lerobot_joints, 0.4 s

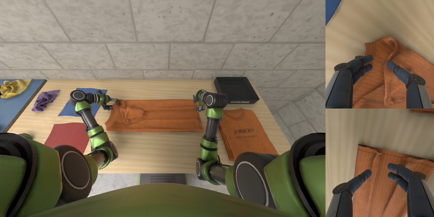R joints 6 2 131 16 -83 160, 519 -232 98, 21 0 -98, -93 -31 -20, 36, tips 0 -27 146, 12 26 147, -12 25 147. L joints 33 16 100 60 -106 101, 551 367 42, 24 -20 -95, 37 -89 28, 31, tips 0 25 146, 12 -24 146, -12 -23 147. Torso joints 529. Base. Head 0 58. Camera 102 1 721, 53 0 -85, 0 -100 0
{"right_j1.pos": 5.9, "right_j2.pos": 1.8, "right_j3.pos": 131.1, "right_j4.pos": 16.2, "right_j5.pos": -83.4, "right_j6.pos": 160.2, "right_grip.pos": 28, "right_thumb_x.pos": 0.0, "right_thumb_y.pos": -27.1, "right_thumb_z.pos": 145.7, "right_index_x.pos": 11.5, "right_index_y.pos": 25.8, "right_index_z.pos": 146.9, "right_middle_x.pos": -11.5, "right_middle_y.pos": 25.4, "right_middle_z.pos": 146.8, "left_j1.pos": 33.0, "left_j2.pos": 15.9, "left_j3.pos": 99.8, "left_j4.pos": 60.1, "left_j5.pos": -105.8, "left_j6.pos": 101.1, "left_grip.pos": 25, "left_thumb_x.pos": 0.0, "left_thumb_y.pos": 24.8, "left_thumb_z.pos": 145.7, "left_index_x.pos": 11.5, "left_index_y.pos": -23.6, "left_index_z.pos": 146.3, "left_middle_x.pos": -11.5, "left_middle_y.pos": -23.5, "left_middle_z.pos": 146.6, "t1.pos": 529.4, "forward.pos": 0.0, "left.pos": 0.0, "turn_left.pos": 0.0, "pan.pos": 0.0, "tilt.pos": 58.0}

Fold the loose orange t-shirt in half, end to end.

{"right_j1.pos": 5.9, "right_j2.pos": 1.7, "right_j3.pos": 131.1, "right_j4.pos": 16.2, "right_j5.pos": -83.4, "right_j6.pos": 160.1, "right_grip.pos": 28, "right_thumb_x.pos": 0.0, "right_thumb_y.pos": -26.3, "right_thumb_z.pos": 145.6, "right_index_x.pos": 11.5, "right_index_y.pos": 25.3, "right_index_z.pos": 146.8, "right_middle_x.pos": -11.5, "right_middle_y.pos": 25.5, "right_middle_z.pos": 146.7, "left_j1.pos": 31.5, "left_j2.pos": 14.5, "left_j3.pos": 109.1, "left_j4.pos": 54.9, "left_j5.pos": -104.4, "left_j6.pos": 109.9, "left_grip.pos": 34, "left_thumb_x.pos": 0.0, "left_thumb_y.pos": 29.9, "left_thumb_z.pos": 145.7, "left_index_x.pos": 11.5, "left_index_y.pos": -28.7, "left_index_z.pos": 146.3, "left_middle_x.pos": -11.5, "left_middle_y.pos": -29.4, "left_middle_z.pos": 146.6, "t1.pos": 529.4, "forward.pos": -0.1, "left.pos": 0.0, "turn_left.pos": 0.0, "pan.pos": 0.0, "tilt.pos": 58.0}
